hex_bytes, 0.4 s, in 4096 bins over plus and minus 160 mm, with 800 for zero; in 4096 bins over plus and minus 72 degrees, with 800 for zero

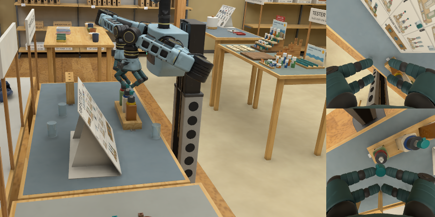R -194 526 1879, 0 100 0, -17 0 -99, 13, tips 19 -14 109, 19 15 109, -19 9 106, -19 -9 106. L -114 477 1486, 0 100 -1, -88 0 48, 26, tips 19 21 109, 19 -21 109, -19 -21 109, -19 21 109. Base. Camera 728, 2 35 94, 100 -5 0

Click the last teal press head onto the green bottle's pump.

803802892800800800FFF800800800800800800800800800800800800800800800800800800C4B800800800800800800800800800800800800800800800
